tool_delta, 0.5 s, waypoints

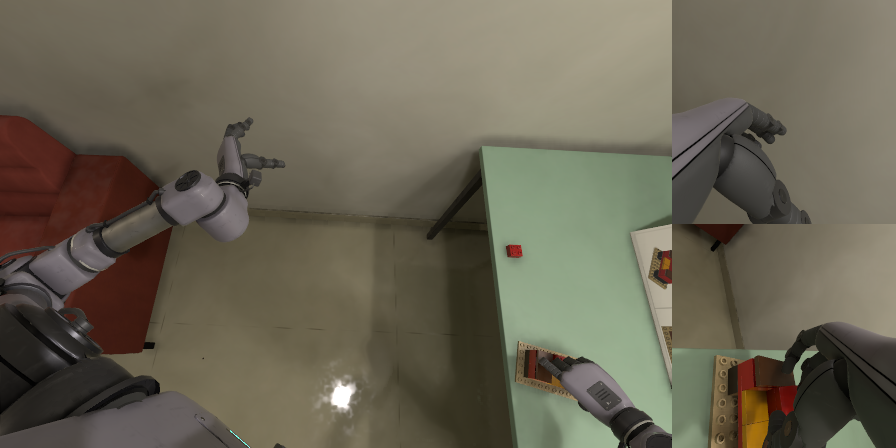R 496 766 -59, 20 95 25, -62 -8 78, 25, tips 16 19 109, 23 74 109, 5 43 73, -11 40 65, -27 38 58. L -163 586 419, 51 56 65, 65 25 -72, 96, tips 15 12 123, 26 -106 124, 5 -106 125, -16 -106 122, -40 -102 103. Base. Camera 832, 0 93 36, 100 0 0

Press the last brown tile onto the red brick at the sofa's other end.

R499498502502499504500t500499500i500500500m500500502r500500500l500500501 L500500500500500500500t500500500i500500500m500500500l500500500 B500500500
